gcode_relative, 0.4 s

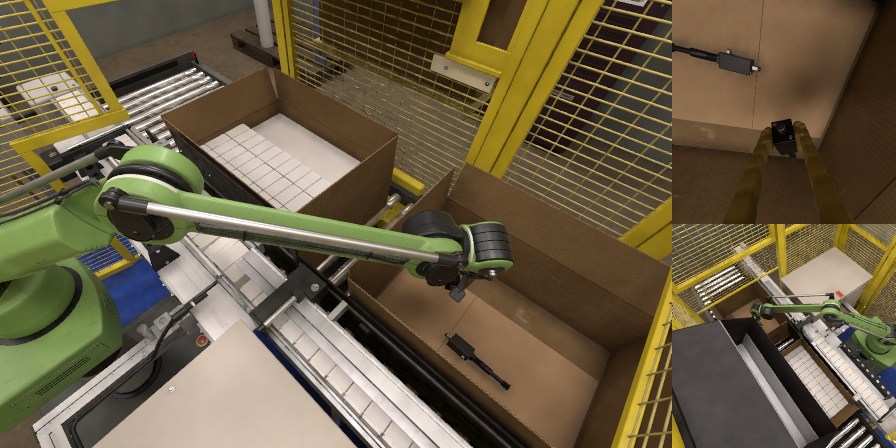R 785 -710 789, 23 9 -97, -39 92 -1, 29. Camera 310 -747 1515, 45 42 -79, 68 -73 0

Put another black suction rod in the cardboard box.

G91 G1 X-0.8 Y-4.1 Z-58.4 A0.1 B0.8 C0.1 S0.0
